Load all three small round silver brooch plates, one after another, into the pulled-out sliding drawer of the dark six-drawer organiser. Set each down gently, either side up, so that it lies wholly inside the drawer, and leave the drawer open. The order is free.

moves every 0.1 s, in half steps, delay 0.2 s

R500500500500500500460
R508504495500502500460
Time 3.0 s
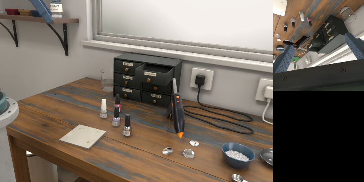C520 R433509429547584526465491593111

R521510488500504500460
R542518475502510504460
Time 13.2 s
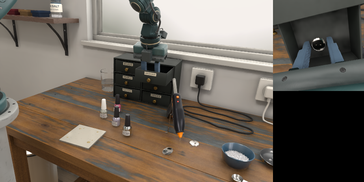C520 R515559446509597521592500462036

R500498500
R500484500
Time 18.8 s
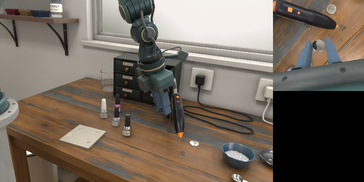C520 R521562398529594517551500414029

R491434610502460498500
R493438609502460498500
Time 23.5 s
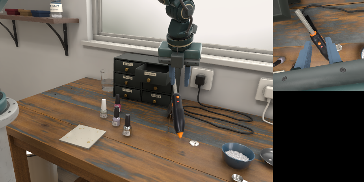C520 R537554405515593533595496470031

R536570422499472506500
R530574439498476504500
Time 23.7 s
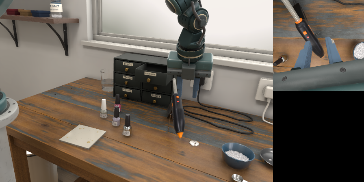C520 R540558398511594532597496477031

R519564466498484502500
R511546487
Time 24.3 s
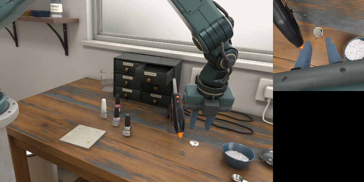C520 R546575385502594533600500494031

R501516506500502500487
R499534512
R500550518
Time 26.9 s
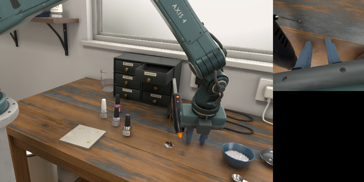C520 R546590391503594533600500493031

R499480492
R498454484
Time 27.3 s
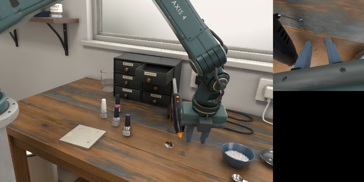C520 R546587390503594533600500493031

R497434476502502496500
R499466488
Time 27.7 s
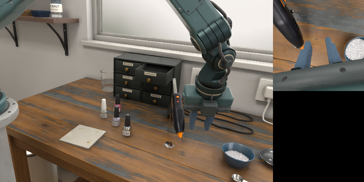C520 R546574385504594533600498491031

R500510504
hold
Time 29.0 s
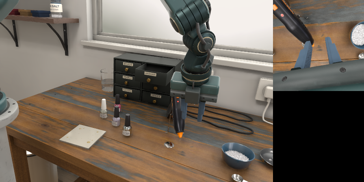C520 R539567386515595527591497460031

R470482503502542498500
R468484501502542498500
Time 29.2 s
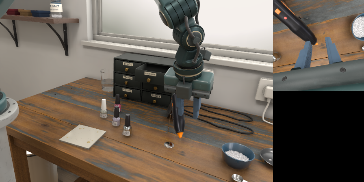C520 R536564386520595524585496447031

R468486501502540498500
R468490501502540498500
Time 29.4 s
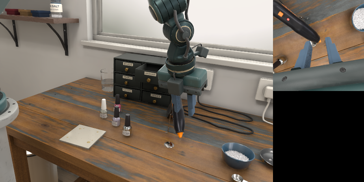C520 R533563386524595522576496435031

R466496504504540498500
R464504504504542498500
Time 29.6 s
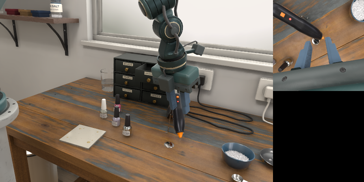C520 R530562386528594519566495425031

R466510504504542498500
R472518503504540500500
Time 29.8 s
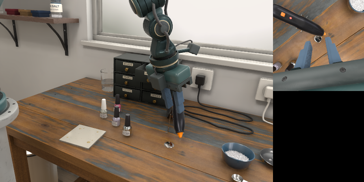C520 R527562387531594516555496416031

R478524502504540500500
R484530502504542498500
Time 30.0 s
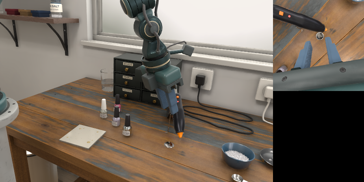C520 R524563387533593513546497411031

R490532501504542498500
R496534502504538498500
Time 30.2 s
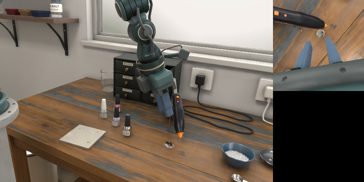C520 R522566387536593509529498404031

R502534502504534498500
R506530501502526498500
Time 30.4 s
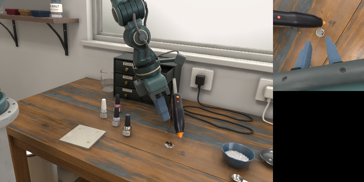C520 R521570387538593505516499401031

R506526499502516500500
R504516500
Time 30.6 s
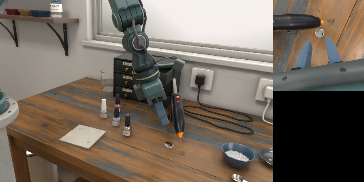C520 R522573387539592502506500400031

R502508500500502500500
hold
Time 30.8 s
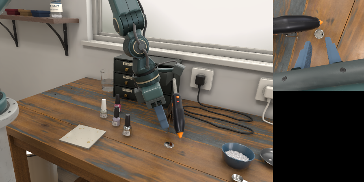C520 R522574387539592502503500400031

R500500500
hold
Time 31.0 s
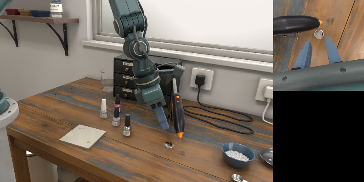C520 R522575387539592501503500400031

R504508500
R510524501
R518540502500500502500
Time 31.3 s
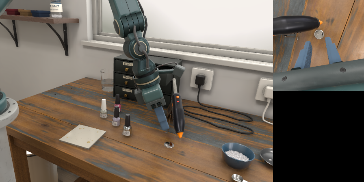C520 R522575387539592501503500400031

R524552501
R526554499500500502500
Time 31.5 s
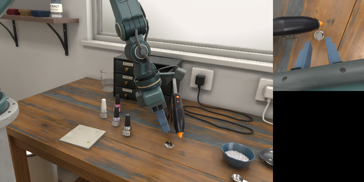C520 R524579388538592501503500400031

R522546500
R514532501
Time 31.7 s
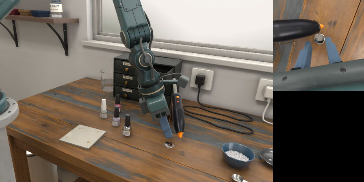C520 R527585388538593501503500400031

R508522501
R504512500
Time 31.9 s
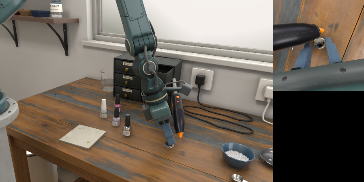C520 R529588388538593501503500400031

hold
R502502500
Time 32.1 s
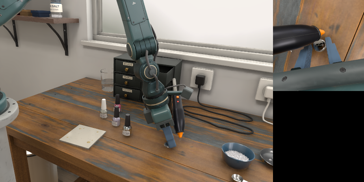C520 R529590388537593501503500400031

R500500500500500500470
R500500500
hold
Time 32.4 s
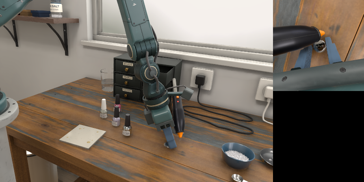C520 R529590388538593501503500400031

hold
hold
hold
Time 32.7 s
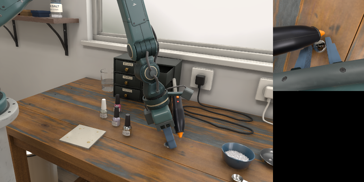C520 R529590388538593501503500400023

hold
hold
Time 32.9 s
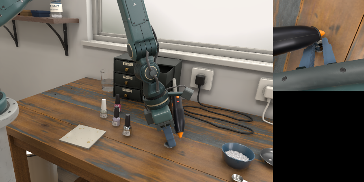C520 R529590388538593501503500400018

R496490500
R488476501500498500500
R475452509500494500500
R464436518500486502500
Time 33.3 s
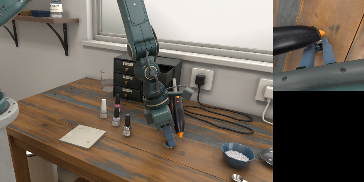C520 R529588388538593501503500400018

R455422533498474502500
R452420543498464502500
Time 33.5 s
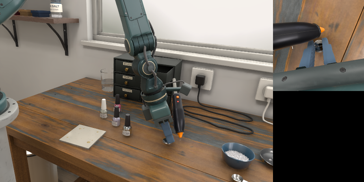C520 R526583389538593502506500400018

R456420555500458502500
R464424560500458502500
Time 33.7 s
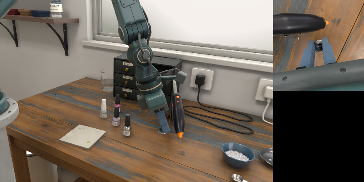C520 R521575392536593505515500401018

R475426567500458502500
R483428572500458502500
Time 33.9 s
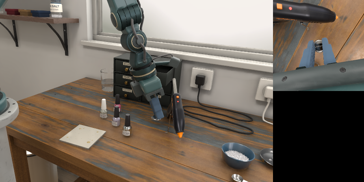C520 R517568397535593511530500404018

R492430579500458502500
R499432585500458500500
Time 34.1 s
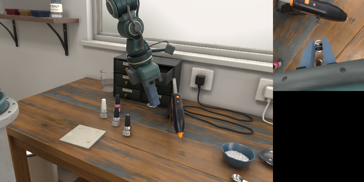C520 R515562402533593514540500408018

R507432590502456500500
R516436595502456500500
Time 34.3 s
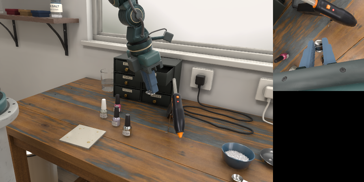C520 R514554412529594520555500417018

R527440602502458500500
R533450605502458498500
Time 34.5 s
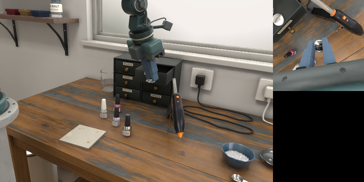C520 R515547421526593524567500426018

R541468602502462498500
R542488592502470498500
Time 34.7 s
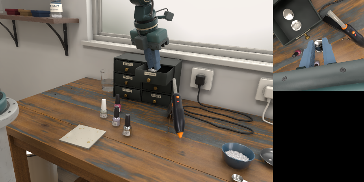C520 R517541431523593528577500436018

R533510563502482500500
R520522534502492500500
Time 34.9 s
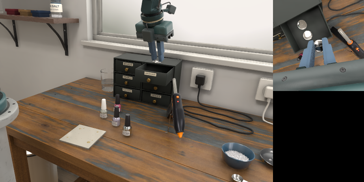C520 R521538441519593531585500447018

R507518513
hold
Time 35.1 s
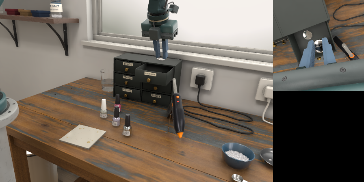C520 R524540447518593532587500452018

hold
hold
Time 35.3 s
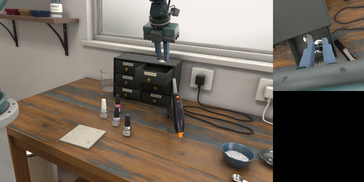C520 R525541448518593533588500452018

R500512498
R498526498
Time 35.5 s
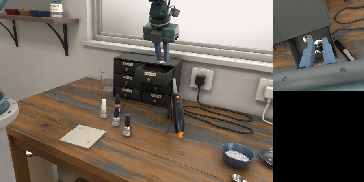C520 R525541448518593533588500452018

R498544500
R498552500
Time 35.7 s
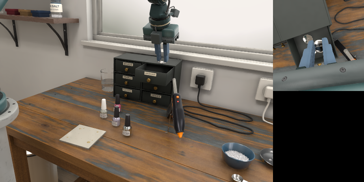C520 R525544448518593533588500452018

R500554500
R500548500
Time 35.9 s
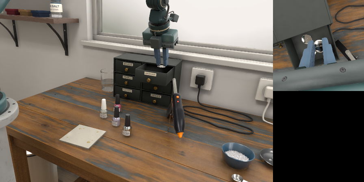C520 R525549448518593533588500452018

R500538500
R500530500
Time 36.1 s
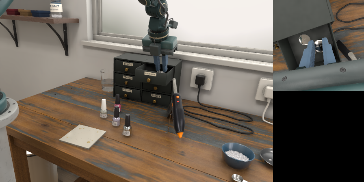C520 R525553448518593533588500452018

R500520500
R500514500500500500510
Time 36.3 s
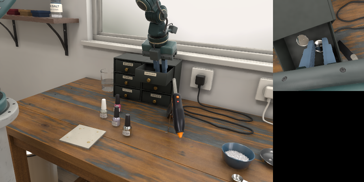C520 R525557448518593533588500452018

R500506500500500498507
hold
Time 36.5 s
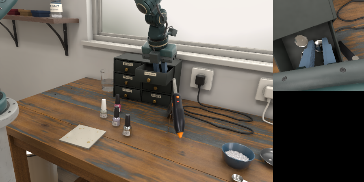C520 R525558448518593533588500452018

hold
hold
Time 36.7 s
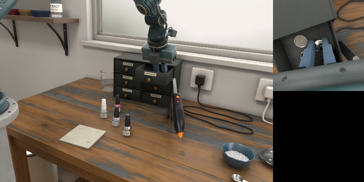C520 R525558448518593533588500452024

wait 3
R500486500
R500470500
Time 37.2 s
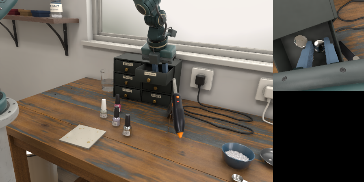C520 R525558448519593533588499452025

R500440500
R498420496500500502540
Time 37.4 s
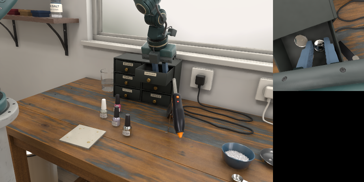C520 R525557448519593533588499452025

R487406487500500500540
R473410477500500500540
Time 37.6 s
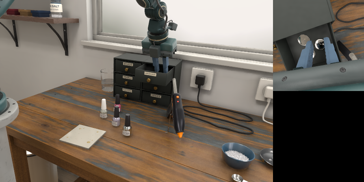C520 R524548447518593533588500452025

R456428464500498500540
R449450457500498502527
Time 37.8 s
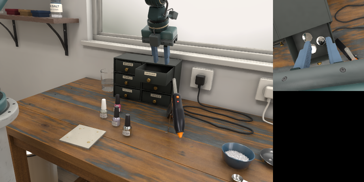C520 R522539445519593533588499452054

R456472462500500500500
R471488475
